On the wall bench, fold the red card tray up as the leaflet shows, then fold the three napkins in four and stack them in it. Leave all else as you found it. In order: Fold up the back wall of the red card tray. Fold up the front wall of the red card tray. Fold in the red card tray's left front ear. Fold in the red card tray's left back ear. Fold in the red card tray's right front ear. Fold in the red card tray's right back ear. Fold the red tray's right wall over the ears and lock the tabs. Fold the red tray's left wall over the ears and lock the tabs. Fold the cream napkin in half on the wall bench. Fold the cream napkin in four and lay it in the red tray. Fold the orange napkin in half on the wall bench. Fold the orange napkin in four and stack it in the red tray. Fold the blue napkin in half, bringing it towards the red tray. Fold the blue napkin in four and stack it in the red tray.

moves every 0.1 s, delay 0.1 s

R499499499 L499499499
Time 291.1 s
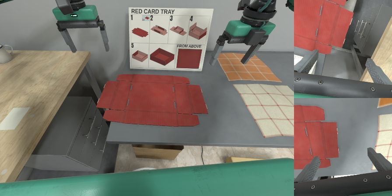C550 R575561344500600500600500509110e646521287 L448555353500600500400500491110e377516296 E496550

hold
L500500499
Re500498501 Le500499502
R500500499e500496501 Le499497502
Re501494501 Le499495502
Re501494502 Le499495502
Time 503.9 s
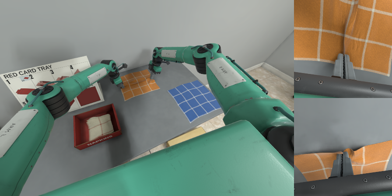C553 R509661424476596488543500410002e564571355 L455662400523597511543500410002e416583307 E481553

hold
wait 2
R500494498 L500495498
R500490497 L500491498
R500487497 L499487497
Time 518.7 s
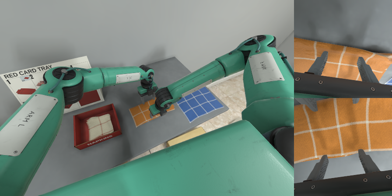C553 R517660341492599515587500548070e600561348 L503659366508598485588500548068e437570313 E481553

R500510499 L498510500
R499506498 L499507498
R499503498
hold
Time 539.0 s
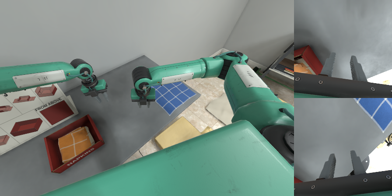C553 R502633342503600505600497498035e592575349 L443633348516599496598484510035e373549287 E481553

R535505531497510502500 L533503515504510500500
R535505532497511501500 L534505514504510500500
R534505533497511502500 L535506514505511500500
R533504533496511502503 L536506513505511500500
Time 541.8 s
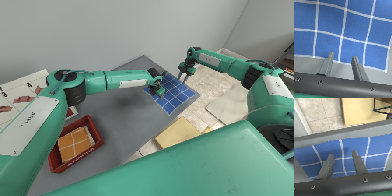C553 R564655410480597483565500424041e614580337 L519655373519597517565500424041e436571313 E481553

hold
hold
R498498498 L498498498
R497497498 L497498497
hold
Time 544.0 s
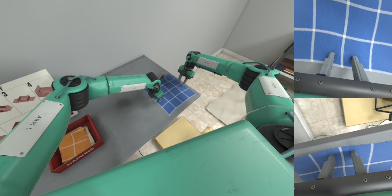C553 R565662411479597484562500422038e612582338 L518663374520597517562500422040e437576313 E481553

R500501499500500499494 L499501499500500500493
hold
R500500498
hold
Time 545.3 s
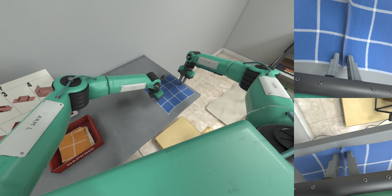C553 R565662410479597484562500422019e613582337 L518663373520597516562500422019e437576312 E481553

hold
hold
hold
R499500498500500499495 L499500499500500500495
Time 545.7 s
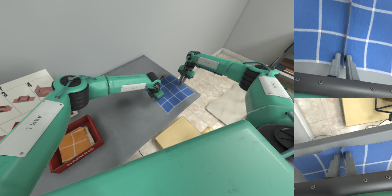C553 R565662410479597484562501422013e612582337 L518663373520597516563500422013e437576312 E481553

hold
R500500498500500500500
hold
R500500499500500500495 L500500499500500500495
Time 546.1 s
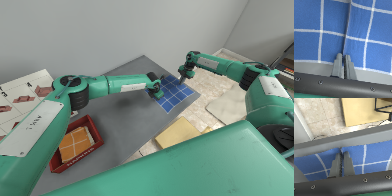C553 R565662410480597484562500422006e612582337 L518663373520597516563500422006e437576312 E481553

hold
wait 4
R499497498 L499497499
R500495498 L499494499
R500491499 L499491499
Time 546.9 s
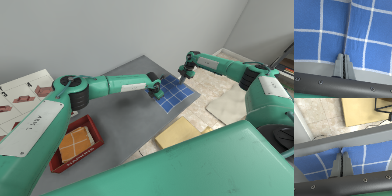C553 R565662410480597484562500422002e613581337 L518662373520597516563500422002e437575312 E481553

R500489499 L499490498
R499486498 L499488497
R499484498 L499485498
R499481499 L499481499
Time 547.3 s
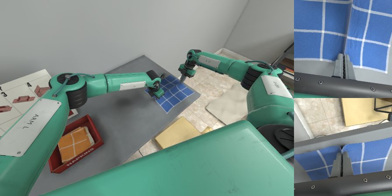C553 R565658410480597484562500422002e614580337 L518659373520597516563500422002e436574313 E481553

R500479499 L499478499
R499474498 L498474497
R498469497 L497470496
R497466494 L496467493
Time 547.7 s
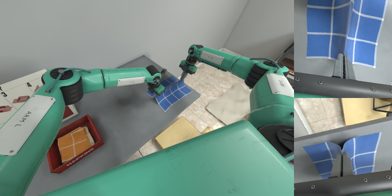C553 R564648410480597484562500422002e617575336 L518649373520597516563500422002e433566313 E481553

R495464491 L494465490
R491462485500501500500 L489462485500501500500e481475499
R488461479 L485462480500502500500e476473498
R484468471499502500500 L480469475499502500500
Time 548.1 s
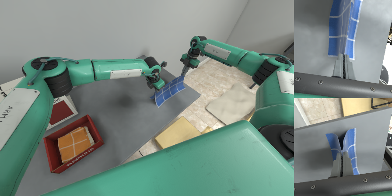C553 R562633405480597485562500421002e622569333 L515634368520596517562501422002e424555313 E481553

R480476466500503500500 L477478469499503500500
R477486460500503500500 L472486464499503500500
R475490456500503500500 L470490461499503500500
R475495454499503500500 L470495460499503500500
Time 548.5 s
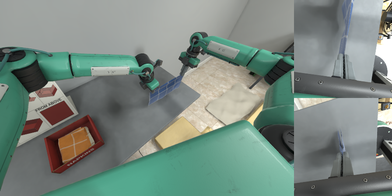C553 R554626391479597485559501419002e628568329 L505626355521596516559500419002e409549309 E481553

R475498455499503500500 L471498460500503500500e469490487
R476499457499504500500 L472499462500503501500
R478500458500503500500 L474500464499504501500
R480500461500503500500e503499497 L476500466
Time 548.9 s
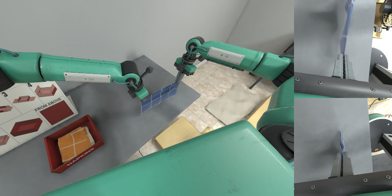C553 R545624375479597486556500417002e631567326 L495625341522596515556501417002e399545304 E481553

R481501464500503500500e501498499 L478501468499503500500
R482502468 L480502472
R484503471500502500500 L482503474500502500500
R487503474 L484503478500502500500
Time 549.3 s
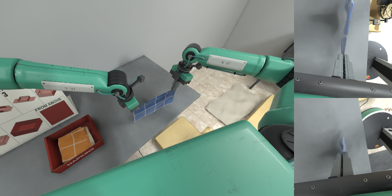C553 R537625359478597487552500415002e632568325 L485626327522596514553500415002e387544297 E481553

R489503477499502500500 L487503481
R490503481 L489503484499501501500
R492503485500501500500 L491502486500501501500
R494502488 L492501489500501500500
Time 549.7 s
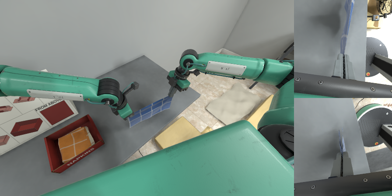C553 R532627350478597487550500414002e631569325 L481628320522597513551500414002e382545294 E481553

R495502490500501500500 L494501491500501500500
R495501492 L495501492
R496501493 L496501494
L497500496
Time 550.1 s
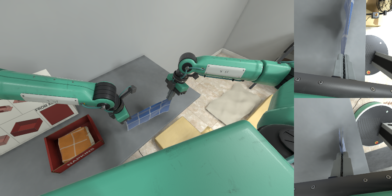C553 R531628347478597487550500413002e631569326 L478628317523597513550500413002e380545293 E481553

hold
hold
hold
hold
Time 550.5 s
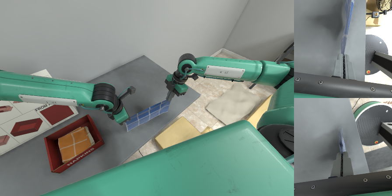C553 R530628346478597487550500413002e631569326 L478628317522597513550500413002e380545292 E481553

hold
hold
R497504504499500499500 L496505504498500499500
R493511510497500498500 L493511510496500498500
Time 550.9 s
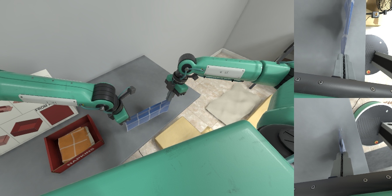C553 R530628347478597486550499413002e630570327 L478629318523597512550499413002e379546292 E481553

R489515517493500496500 L489516516493500496500e494514496
R488516521491500494500 L487517521491500495500
R487518522489500493500e466510526 L485518523489500493500
R486520523487501492500 L485520523487500493500
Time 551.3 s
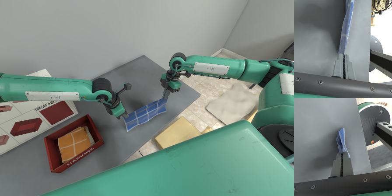C553 R525635355485595474549484414002e619574335 L473636326530595499549484414002e376553290 E481553

R486521523486500492500 L485522522486500492500
R487524522486500492500 L486524522485500492500
R488525521486500492500 L486525521485500492500
R488525520486500491500 L487526520486500492500
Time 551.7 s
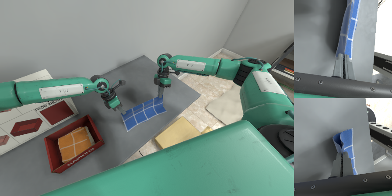C553 R520646365495588454546460420002e601580344 L467646335541589479546460420002e377567290 E481553

R489523519487500491500 L488524518486500492500
R490521518487500491500 L489522517486500493500
R491519516487500492500 L490519516487500493500
R492517514488500493500 L491517514487501494500
